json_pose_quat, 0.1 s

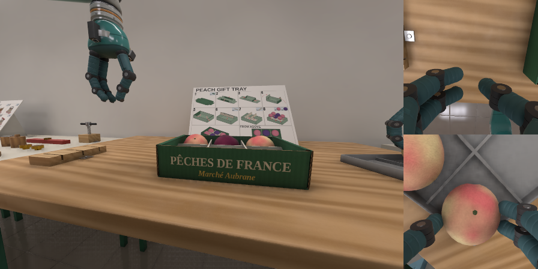R 585 -421 58, 6 -2 -100, 48 88 1, 56, tips 0 -37 145, 12 36 147, -12 36 147. L 453 293 171, 1 0 -100, 1 -100 0, 15, tips 0 17 146, 12 -16 147, -12 -15 147. Base. Camera 179 20 116, 97 21 -12, 21 -98 0
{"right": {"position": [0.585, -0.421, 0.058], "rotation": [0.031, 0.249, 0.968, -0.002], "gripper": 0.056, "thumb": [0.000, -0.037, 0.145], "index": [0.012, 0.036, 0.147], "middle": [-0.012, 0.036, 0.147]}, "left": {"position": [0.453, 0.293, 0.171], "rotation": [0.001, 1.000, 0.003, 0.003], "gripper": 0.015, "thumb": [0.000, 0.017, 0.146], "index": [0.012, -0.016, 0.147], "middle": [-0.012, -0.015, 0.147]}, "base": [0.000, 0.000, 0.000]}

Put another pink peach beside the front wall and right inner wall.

{"right": {"position": [0.585, -0.421, 0.068], "gripper": 0.041, "thumb": [0.000, -0.027, 0.144], "index": [0.012, 0.027, 0.146], "middle": [-0.012, 0.028, 0.146]}, "left": {"gripper": 0.016, "middle": [-0.012, -0.016, 0.147]}}
